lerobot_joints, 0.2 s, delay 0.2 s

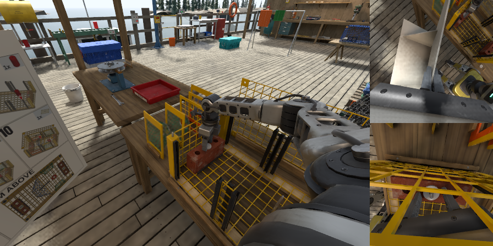R joints 52 64 -66 71 -102 76 -15, 448 -475 854, -1 0 -100, 35 -94 0, 50. L joints 116 43 -65 105 -62 104 18, 362 128 1300, 19 -29 -94, -83 -56 0, 3. Torso joints 468. Base. Head -40 36. Camera 107 -56 1357, 62 -52 -59, -64 -77 0
{"right_j1.pos": 52.5, "right_j2.pos": 64.0, "right_j3.pos": -65.9, "right_j4.pos": 71.3, "right_j5.pos": -101.7, "right_j6.pos": 75.8, "right_j7.pos": -15.3, "right_grip.pos": 46, "left_j1.pos": 116.0, "left_j2.pos": 43.3, "left_j3.pos": -65.3, "left_j4.pos": 105.0, "left_j5.pos": -62.2, "left_j6.pos": 104.0, "left_j7.pos": 17.7, "left_grip.pos": 2, "t1.pos": 468.4, "forward.pos": 0.0, "left.pos": 0.0, "turn_left.pos": 0.0, "pan.pos": -40.0, "tilt.pos": 36.0}

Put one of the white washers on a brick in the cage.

{"right_j1.pos": 56.6, "right_j2.pos": 71.4, "right_j3.pos": -63.2, "right_j4.pos": 84.0, "right_j5.pos": -99.6, "right_j6.pos": 84.3, "right_j7.pos": -10.0, "right_grip.pos": 46, "left_j1.pos": 116.2, "left_j2.pos": 43.2, "left_j3.pos": -65.3, "left_j4.pos": 105.0, "left_j5.pos": -62.3, "left_j6.pos": 104.2, "left_j7.pos": 17.8, "left_grip.pos": 0, "t1.pos": 468.5, "forward.pos": -0.1, "left.pos": 0.0, "turn_left.pos": 0.0, "pan.pos": -40.0, "tilt.pos": 36.0}
